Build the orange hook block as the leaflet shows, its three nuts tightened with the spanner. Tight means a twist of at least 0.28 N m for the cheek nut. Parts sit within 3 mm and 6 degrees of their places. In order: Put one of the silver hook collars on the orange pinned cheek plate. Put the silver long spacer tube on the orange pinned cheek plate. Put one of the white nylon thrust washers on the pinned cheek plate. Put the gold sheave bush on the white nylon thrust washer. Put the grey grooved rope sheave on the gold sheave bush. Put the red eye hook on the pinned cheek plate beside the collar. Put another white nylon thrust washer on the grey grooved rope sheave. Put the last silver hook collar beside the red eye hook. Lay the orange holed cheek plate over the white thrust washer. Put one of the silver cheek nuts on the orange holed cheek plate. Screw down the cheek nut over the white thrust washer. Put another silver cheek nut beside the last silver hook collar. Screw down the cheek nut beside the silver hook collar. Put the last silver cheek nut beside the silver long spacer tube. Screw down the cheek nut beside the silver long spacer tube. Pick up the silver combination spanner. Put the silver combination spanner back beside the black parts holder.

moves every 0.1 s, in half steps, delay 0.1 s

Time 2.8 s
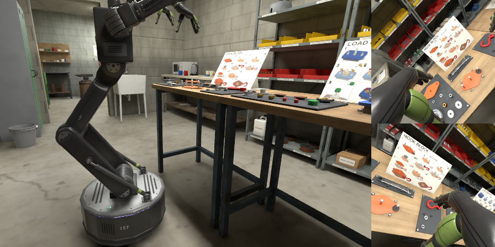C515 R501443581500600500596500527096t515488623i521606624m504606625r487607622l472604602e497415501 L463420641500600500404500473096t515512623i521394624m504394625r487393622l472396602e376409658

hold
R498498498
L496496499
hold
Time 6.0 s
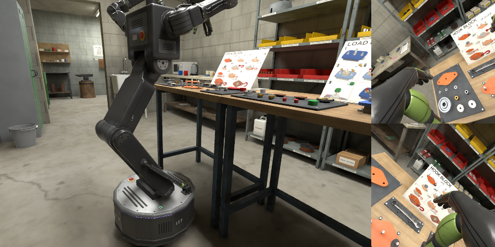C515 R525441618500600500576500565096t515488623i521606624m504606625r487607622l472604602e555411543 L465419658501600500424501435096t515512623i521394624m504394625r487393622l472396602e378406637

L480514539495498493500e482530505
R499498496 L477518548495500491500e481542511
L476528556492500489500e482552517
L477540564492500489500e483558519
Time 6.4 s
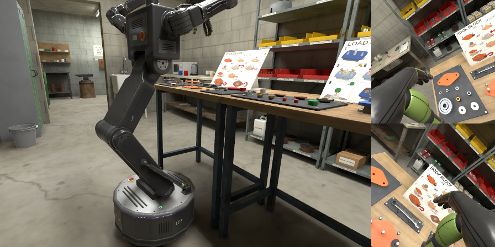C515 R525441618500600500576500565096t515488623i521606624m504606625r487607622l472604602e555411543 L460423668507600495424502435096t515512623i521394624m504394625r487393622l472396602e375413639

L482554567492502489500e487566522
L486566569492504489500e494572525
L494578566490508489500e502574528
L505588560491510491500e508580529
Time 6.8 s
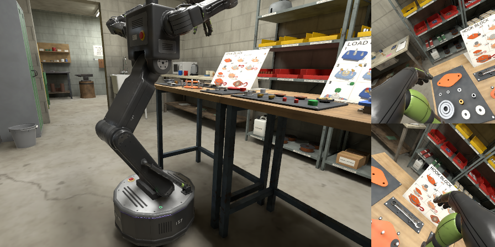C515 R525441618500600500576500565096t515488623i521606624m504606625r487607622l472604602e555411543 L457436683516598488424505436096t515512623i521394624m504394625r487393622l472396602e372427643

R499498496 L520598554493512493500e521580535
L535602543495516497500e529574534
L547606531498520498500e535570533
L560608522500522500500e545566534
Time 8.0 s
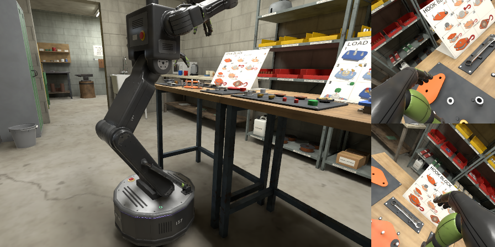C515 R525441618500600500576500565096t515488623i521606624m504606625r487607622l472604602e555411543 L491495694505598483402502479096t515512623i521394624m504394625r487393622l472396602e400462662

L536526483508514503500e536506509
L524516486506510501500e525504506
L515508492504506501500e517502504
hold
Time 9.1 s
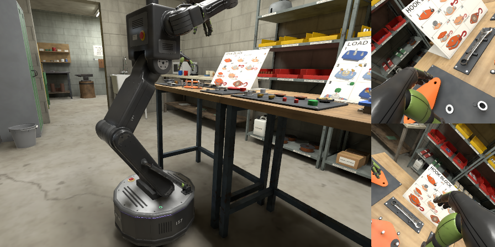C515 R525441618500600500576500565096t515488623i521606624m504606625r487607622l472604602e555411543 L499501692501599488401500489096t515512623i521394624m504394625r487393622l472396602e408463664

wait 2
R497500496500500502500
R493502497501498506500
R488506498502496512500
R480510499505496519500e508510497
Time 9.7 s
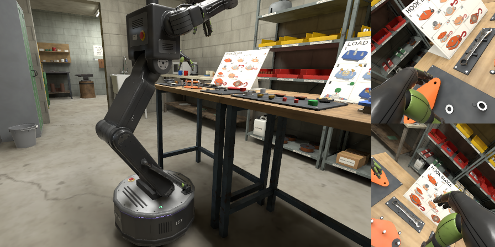C515 R524442618498600500576501565096t515488623i521606624m504606625r487607622l472604602e555412543 L498501691501599488401500489096t515512623i521394624m504394625r487393622l472396602e408463664

R472512500506494525500e511510492
R465514499504492530500e513514490
R459512498506492538500e517520489
R453510495506494544500e520524487
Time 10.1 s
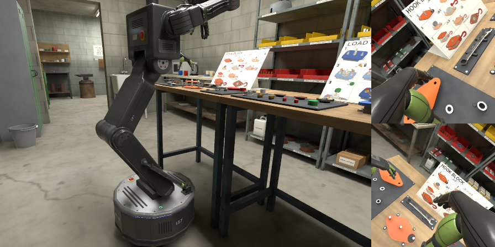C515 R518445619480598503572512569096t515488623i521606624m504606625r487607622l472604602e557414542 L499501691501599488401500489096t515512623i521394624m504394625r487393622l472396602e408463664

R445504494507494549500e522526485
R440496491508496557500e524532482
R437486487509498563500e525534478
R437474485508500570500e525536476
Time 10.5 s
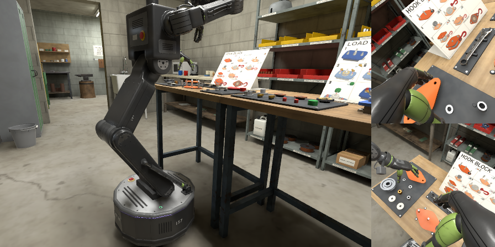C515 R505445618447584506560533573096t515488623i521606624m504606625r487607622l472604602e562419538 L499501691501599488401500489096t515512623i521394624m504394625r487393622l472396602e408463664

R439460483505500574500e524538474
R447444482504504580500e524542472
R459430480503508587500e524546470
R475416481499512591500e525548464
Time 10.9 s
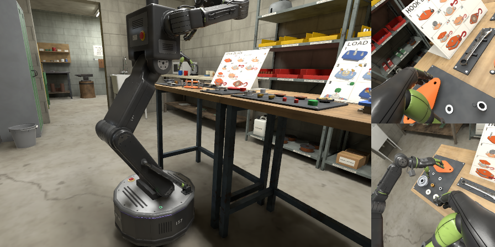C515 R491436616411544510536557574096t515488623i521606624m504606625r487607622l472604602e567427532 L499501691501599488401500489096t515512623i521394624m504394625r487393622l472396602e408463664

R495406482498514595500e522546460
R518402483494516598500e520550459
R545402487491520600500e518552457
R572408491487524603500e515550453
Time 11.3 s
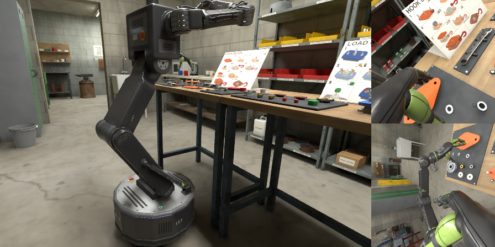C515 R489415613404478520498570571096t515488623i521606624m504606625r487607622l472604602e572436524 L499501691501599488401500489096t515512623i521394624m504394625r487393622l472396602e408463664

R598420494485526605500e513552450
R621438496481526606500e511552450
R641462497476528609500
R655488495472530609500
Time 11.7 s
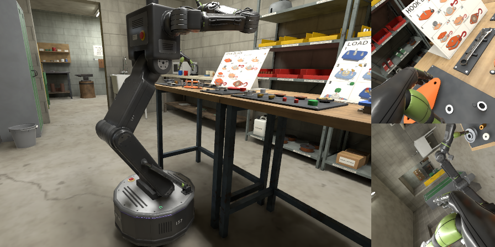C515 R511396613451423540459561567096t515488623i521606624m504606625r487607622l472604602e575446513 L499501691501599488401500489096t515512623i521394624m504394625r487393622l472396602e408463664

R660518490470530612500e500538445
R659546483466528614500
R648572472464526614500
R628584461466526614500
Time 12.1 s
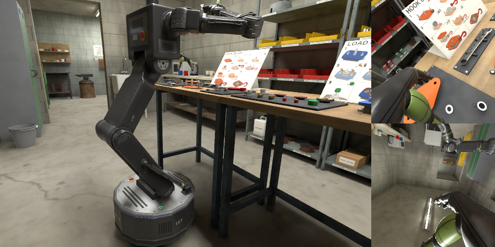C515 R548399613529427561433531568096t515488623i521606624m504606625r487607622l472604602e575453500 L499501691501599488401500489096t515512623i521394624m504394625r487393622l472396602e408463664

R602592453470524610500
R577592446475522605500
R554590441479522602500
R535586436480524598500e489484453
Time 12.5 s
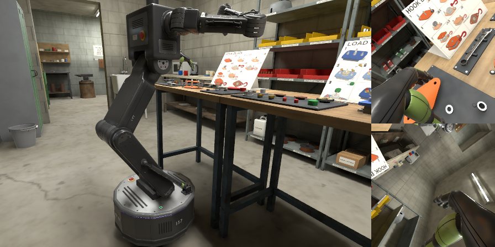C515 R573421603578488562437491577096t515488623i521606624m504606625r487607622l472604602e573454487 L499501691501599488401500489096t515512623i521394624m504394625r487393622l472396602e408463664

R518582433481526592500
R504574429482528586500
R491570428484528581500
R484560430485528575500e486484462
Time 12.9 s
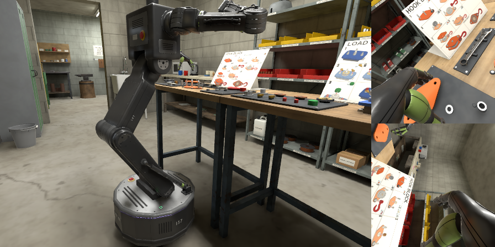C515 R578442589574550545468468589096t515488623i521606624m504606625r487607622l472604602e571451478 L499501691501599488401500489096t515512623i521394624m504394625r487393622l472396602e408463664

R476554431484528569500
R470546434485528561500
R468542436484528555500
R467536440485526549500
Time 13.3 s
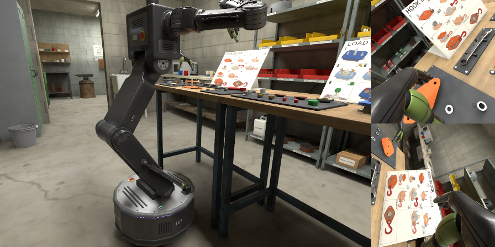C515 R572455573545586524504471596096t515488623i521606624m504606625r487607622l472604602e567449470 L499501691501599488401500489096t515512623i521394624m504394625r487393622l472396602e408463664

R468528446486524542500
R468522450485522537500
R471516456487518532500
R474512463490516526500
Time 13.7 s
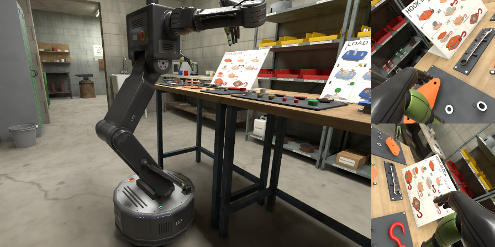C515 R564463561518598509528486595096t515488623i521606624m504606625r487607622l472604602e565448464 L499501691501599488401500489096t515512623i521394624m504394625r487393622l472396602e408463664

R479508471491512522500
R484506476492510515500
R489504483495506509500
R493500491499502504500
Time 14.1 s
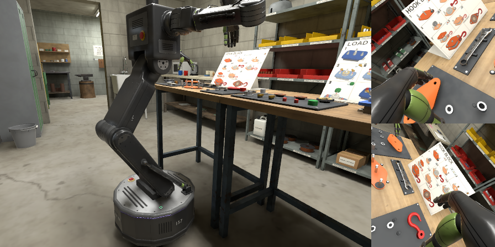C515 R559466554502600501539498592096t515488623i521606624m504606625r487607622l472604602e563447462 L499501691501599488401500489096t515512623i521394624m504394625r487393622l472396602e408463664

hold
R498498498
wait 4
R497498496
hold
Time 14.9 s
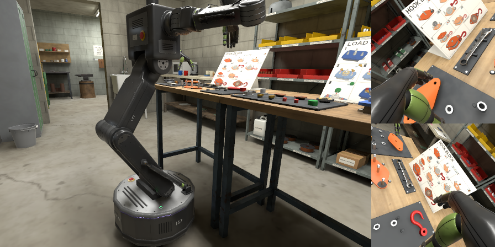C515 R558466553500600500540500592096t515488623i521606624m504606625r487607622l472604602e563447461 L499501691501599488401500489096t515512623i521394624m504394625r487393622l472396602e408463664

R499496496
hold
R500498498
hold
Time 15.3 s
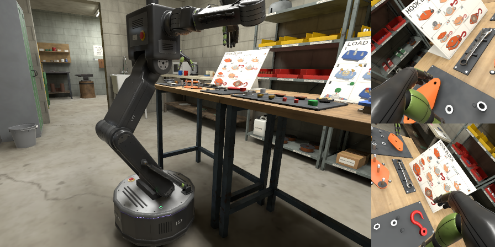C515 R558466553500600500540500592096t515488623i521606624m504606625r487607622l472604602e563447461 L499501691501599488401500489096t515512623i521394624m504394625r487393622l472396602e408463664

Lm500503500
Li498500500m500520498r500513502l500503502
Li496500500m500547483r501546492l502524507
Li495500500m502556459r502561468l506556494
Lm502540454r502551450l507561465
Li498500500m502516466r501521456l504539454
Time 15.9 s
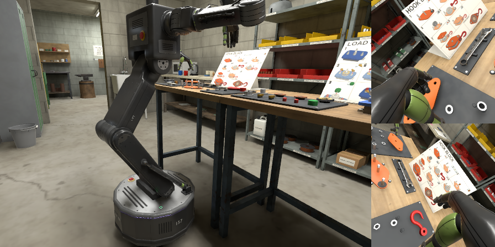C515 R558466553500600500540500592096t515488623i521606624m504606625r487607622l472604602e563447461 L499501691501599488401500489080t515512623i517394624m504440608r488438613l474423609e408463664

Lr501505475l502511464
Ll500500488
Lt500498501i499502501r501500496l501499494
L500514498500502500500t500488501i500511501
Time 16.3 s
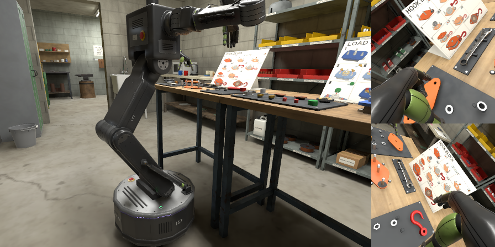C515 R558466553500600500540500592096t515488623i521606624m504606625r487607622l472604602e563447461 L499501691501599488401500489072t515512623i516395624m506456575r490460568l478462563e408463664

L500536498i500512501
L500564498t500487501i500512499
L500586498i500512489
L498582498500500498500t500497498i501514483
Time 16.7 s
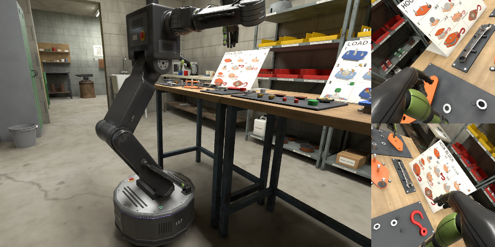C515 R558466553500600500540500592096t515488623i521606624m504606625r487607622l472604602e563447461 L499508691501599488401500490052t515499626i515408625m506456574r490460567l479461559e408466663

L498560498t500494493i501511484
L500530498t500490486i501508492
Lt500489484i500503498
Lt501490488i500503500
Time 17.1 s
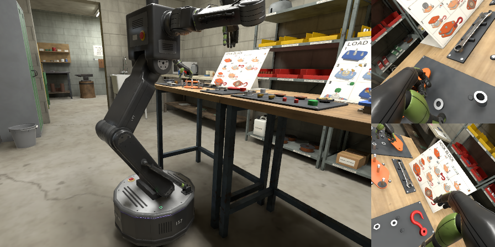C515 R558466553500600500540500592096t515488623i521606624m504606625r487607622l472604602e563447461 L499522691501599488401500490036t516491619i516424608m506456574r490460567l479461559e408471662

Lt499498501i500505499r500500499
Lt499504503i500501500
Lt500499498i500502499
Lt501489494i501508497m500500498r500500498l500500498
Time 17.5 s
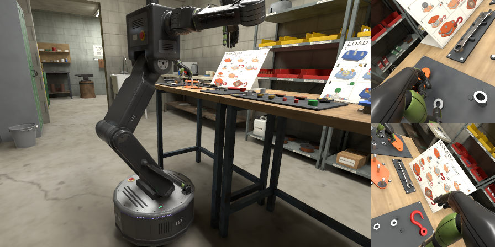C515 R558466553500600500540500592096t515488623i521606624m504606625r487607622l472604602e563447461 L499522691502599488401500490027t515485612i517428607m506456574r490460566l479461559e408471662

L498498500t502479491i503516493m500500497r500500497l500500497
Lt500501498i499497501m500501500r500500499l500500499
Lt500505500m500500502r500500502l500500502
Lm500500502r500500502l500500502
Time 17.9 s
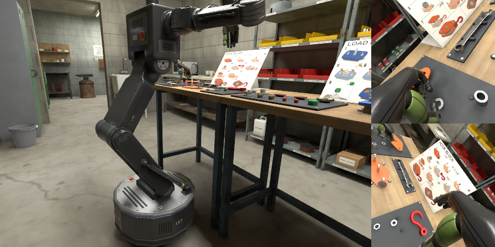C515 R558466553500600500540500592096t515488623i521606624m504606625r487607622l472604602e563447461 L499522692502599488401500490009t517471605i519438603m506456572r490460564l479461557e408471662

Lr500500502l500500502
L498502498i500499500
L492512499
L488522500
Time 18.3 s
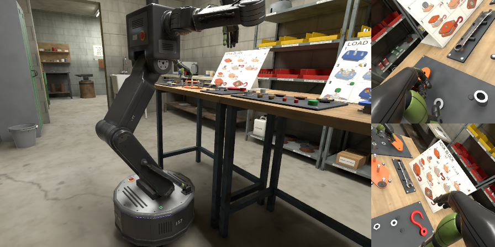C515 R558466553500600500540500592096t515488623i521606624m504606625r487607622l472604602e563447461 L499522692502599488401500490023t516480606i517427607m506456574r490460566l478461560e408471662

R498498498 L490532501
L494534499
L496526499
L498512498
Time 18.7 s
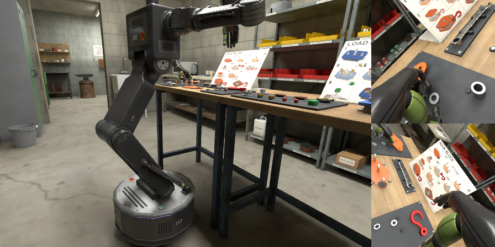C515 R558466553500600500540500592096t515488623i521606624m504606625r487607622l472604602e563447461 L497529692501599488401500490023t516480606i517427607m506456574r490460566l478461560e408473661

hold
hold
Lt500498500i500502500
Lt501495500i501505500
hold
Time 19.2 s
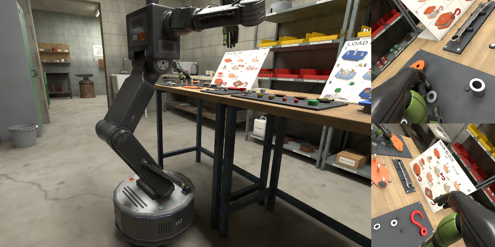C515 R558466553500600500540500592096t515488623i521606624m504606625r487607622l472604602e563447461 L497531692501599488401500490023t516479606i517427607m506456574r490460566l478461560e408474661

Li501505500
Lt500498500i500505500
hold
Lt499503500i500505500
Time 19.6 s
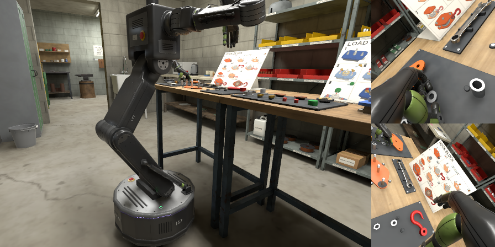C515 R558466553500600500540500592096t515488623i521606624m504606625r487607622l472604602e563447461 L497531692501599488401500490015t517475606i518433607m506456574r490460566l478461560e408474661

Li501505500
Lt500503500
Li500505500
Li500505500
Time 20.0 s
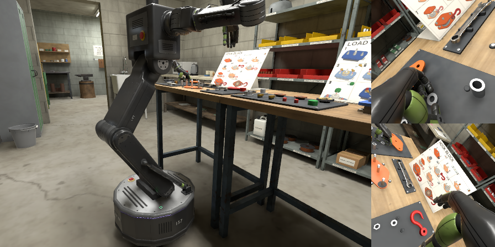C515 R558466553500600500540500592096t515488623i521606624m504606625r487607622l472604602e563447461 L497531692501599488401500490015t516477606i518439608m506457574r490460566l478461560e408474661

Li500505500
Li500501500
Lt500497499i500502498m500500499r500500499l500500499
Lt500494499i501503498m500500497r500500497l501500497
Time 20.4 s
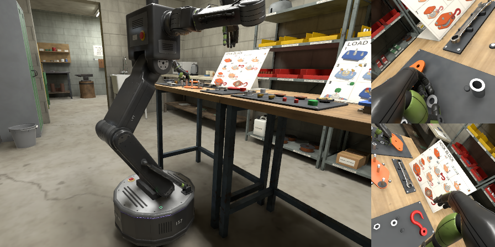C515 R558466553500600500540500592096t515488623i521606624m504606625r487607622l472604602e563447461 L497531692501599488401500490013t517478606i518442608m506457574r490460566l478461560e408474661

Lt500495499i501504498
Lt500495499i501505498m500500497r500500497l501499497
Lt500498499i501505498m500500497r500500497l501499497
Lt500499499i501504498m500500497
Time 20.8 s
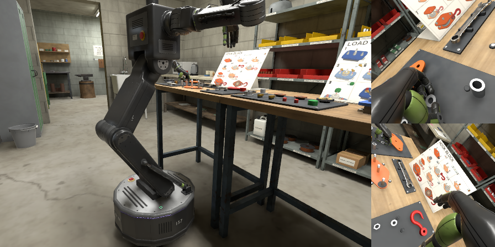C515 R558466553500600500540500592096t515488623i521606624m504606625r487607622l472604602e563447461 L497531692501599488401500490011t517474607i519441608m506457571r491460563l479461557e408474661

Lm500500497r500500497l500500498
L500488498r499499498l499499499
L498468498e497480507
L498436500
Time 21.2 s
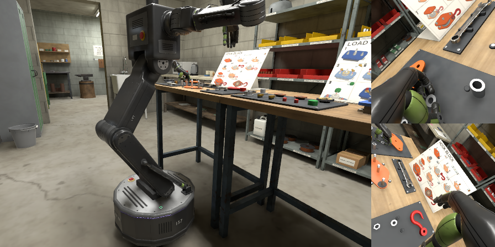C515 R558466553500600500540500592096t515488623i521606624m504606625r487607622l472604602e563447461 L497530692501599488401500490011t517475607i519441608m506456567r490460560l479460554e408473661

L499410496t500497499i500503499
L507404479500500502500t500499500i499500501m500500502r500500502l501501502
L508430473t500495500i499503501m500500507r500501506l501502506
L503472481t500496501i500503501
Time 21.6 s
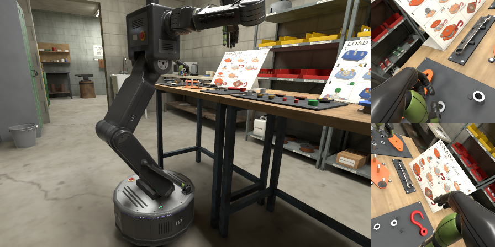C515 R558466553500600500540500592096t515488623i521606624m504606625r487607622l472604602e563447461 L497514690501599488401500490006t517472606i519446606m506457567r490459560l478459554e406467662

L499494494t500495500r500500504
Lt500495500
Lt501500500i499492500
L498506500t499512501i497478500
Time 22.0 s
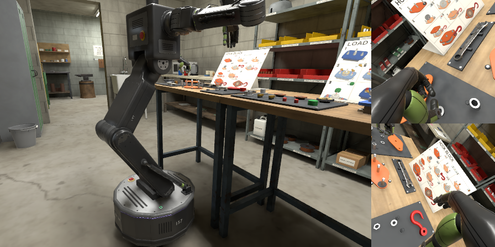C515 R558466553500600500540500592096t515488623i521606624m504606625r487607622l472604602e563447461 L498511688501599488401499490000t517467606i519448608m506457574r490460566l479461560e406466663

L499516504t499511499i497481500
L497526508t499510501i498486500
L498534512t500505500
L498540512t500503500i500498500
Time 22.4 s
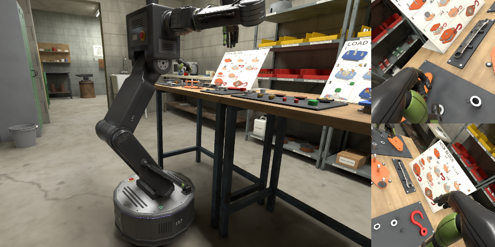C515 R558466553500600500540500592096t515488623i521606624m504606625r487607622l472604602e563447461 L498514689501599488401499490020t516477606i517428608m506456574r490460566l479461560e406467662

L498540512
L498532510
L497520507500498498500
L498508502
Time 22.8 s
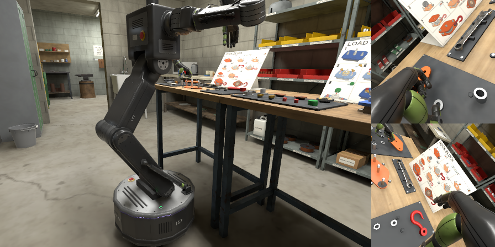C515 R558466553500600500540500592096t515488623i521606624m504606625r487607622l472604602e563447461 L497522692501599488401499490023t517480606i517426608m506456574r490460566l479461560e408470662

hold
hold
L494508499
L490522501
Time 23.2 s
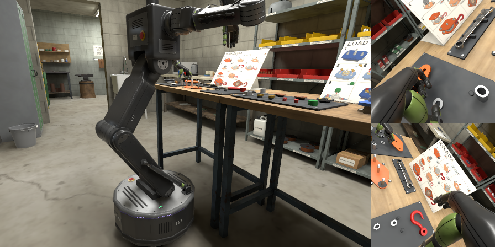C515 R558466553500600500540500592096t515488623i521606624m504606625r487607622l472604602e563447461 L497524693501599488401500489023t517480606i517426608m506456574r490460566l479461560e408471662

L490532501
L494534499502502500500
L496526499
L498514500
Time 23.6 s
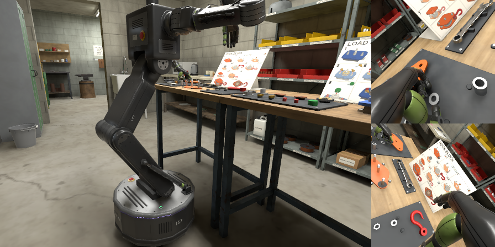C515 R558466553500600500540500592096t515488623i521606624m504606625r487607622l472604602e563447461 L496530693501599488401500490023t517480606i517426608m506456574r490460566l479461560e407473661

hold
L498500498
L498500498t500495500i500505500
hold
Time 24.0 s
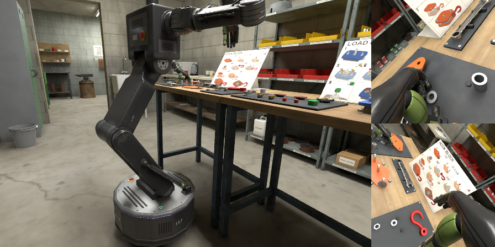C515 R558466553500600500540500592096t515488623i521606624m504606625r487607622l472604602e563447461 L495532693501599489401500490023t517480606i517427608m506456574r490460566l479461560e408474661

hold
Li501505500
Lt501498500i501505500
Li501505500
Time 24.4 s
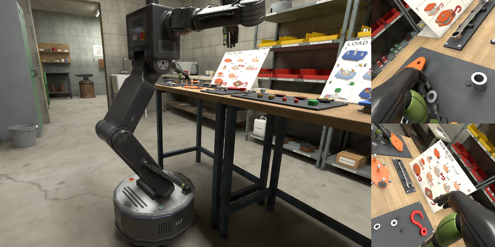C515 R558466553500600500540500592096t515488623i521606624m504606625r487607622l472604602e563447461 L495532694501599489401500490015t517475606i517433608m506456574r490460566l479461560e408474661

Lt500497500i500505500
Lt500496500i500505500
Lt500499500i500501499
Lt500497499i500503498m500500498r500500498l500499498
Lt500495498i501505497m500500497r500500497l501500497
Lm500500497l501500497
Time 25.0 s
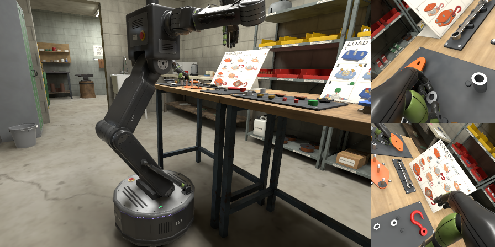C515 R558466553500600500540500592096t515488623i521606624m504606625r487607622l472604602e563447461 L495532693501599489401500490012t517473606i518436608m506456574r490460566l479461559e408474661

Lt500495498i501508497m500500497r500500497l501500497
Li501508497m500500497r500500497
Lm500500497l500500498
Lm500500497r500500497l500500498
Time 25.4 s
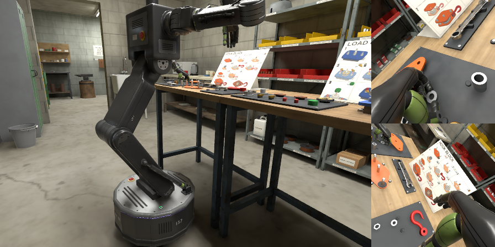C515 R558466553500600500540500592096t515488623i521606624m504606625r487607622l472604602e563447461 L495532694501599489401500490011t517472606i518436608m506456570r490460562l479461556e408474661

hold
L500496498m500500497r500499497l500499498
L500482498
L500460498m500500497r500499498l500499498
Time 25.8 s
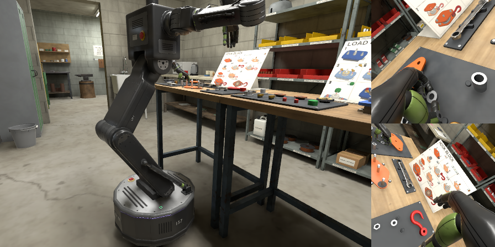C515 R558466553500600500540500592096t515488623i521606624m504606625r487607622l472604602e563447461 L495532693501599489401500490011t517472606i518436608m506456566r490460559l479460553e408474661

L498426498
L499400494
L506396475m500499499r500499499l500499499e491460509
L515412451
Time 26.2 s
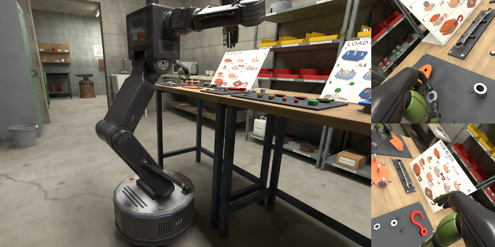C515 R558466553500600500540500592096t515488623i521606624m504606625r487607622l472604602e563447461 L495519693502599489401500490011t517472606i518436608m506456564r490459557l478459552e406469662

L523444426500502502500
L530472405r499499499
L531492396
L533496394498502498500
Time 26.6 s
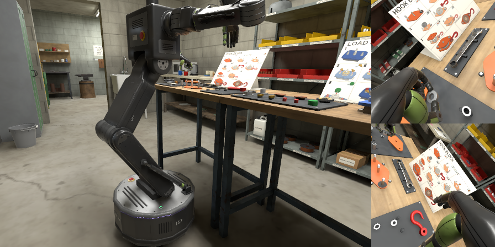C515 R558466553500600500540500592096t515488623i521606624m504606625r487607622l472604602e563447461 L501506679501599489400500490011t517472606i518436608m506455563r490458556l478458551e405465663

L533496394
L533496394500502500500
L533498396500502500500
L533498396
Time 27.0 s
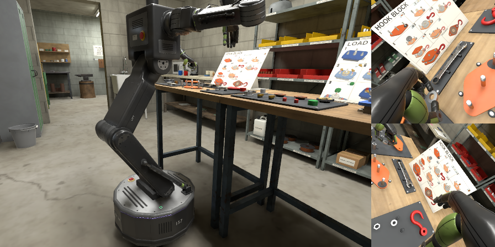C515 R558466553500600500540500592096t515488623i521606624m504606625r487607622l472604602e563447461 L508506656501599489400500492011t517472606i518436608m506455563r490458556l478458551e409467663

L533496396500502500500e557514504
L531496396500502500500e565516501
L531498396
L531500398
